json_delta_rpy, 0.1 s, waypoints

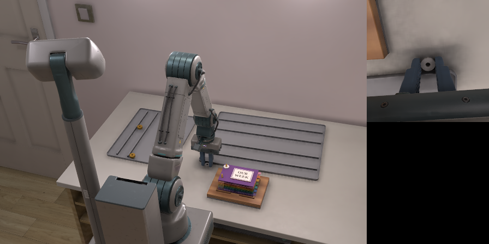R 473 -19 17, -1 0 -100, 2 100 0, 20. Base. Camera -898 -452 1285, 75 28 -59, 31 -95 -6

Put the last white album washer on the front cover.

{"arm": {"position": {"x": 0.0, "y": 0.0, "z": 50.0}, "rotation": {"roll": 0.0, "pitch": -0.1, "yaw": 0.3}, "grip": 0.16}}
